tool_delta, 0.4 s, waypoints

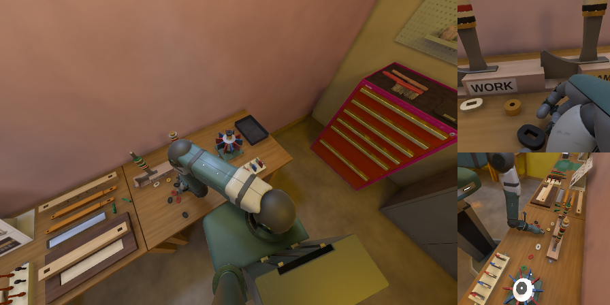R -326 957 362, -70 70 -15, -21 0 98, 27, tips 16 18 107, 16 77 107, 7 43 74. Base. Camera 978, 0 84 54, 100 0 0

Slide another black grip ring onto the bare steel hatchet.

R496504504517456473502t500498500i500502500m500500500 B500500500
